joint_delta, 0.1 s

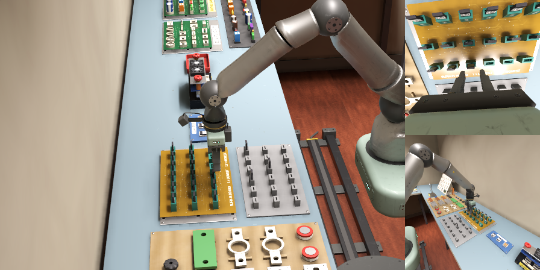R joints -15 33 -10 97 7 50 1, 574 67 885, 0 0 -100, 0 -100 0, 34. Torso joints 463. Base. Camera 632 1659 1984, -1 -85 -53, -100 4 -4

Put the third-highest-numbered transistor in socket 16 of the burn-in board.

R501454498577496468493500 B500500500
